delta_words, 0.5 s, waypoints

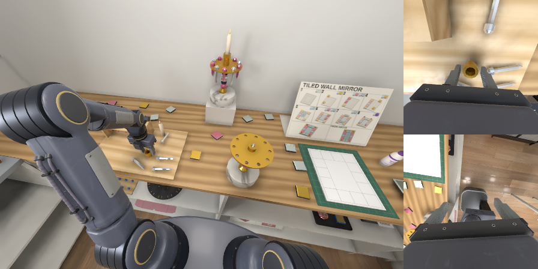R 499 312 -1, 0 100 0, 7 0 -100, 110. L -269 610 418, 0 100 0, 97 0 -25, 48. Base. Head 8 49. Camera 1504, 0 75 66, 100 0 0

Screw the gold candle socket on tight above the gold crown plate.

R down 1 tipaway 0 L down 8 ccw 1 close 21 B500500501
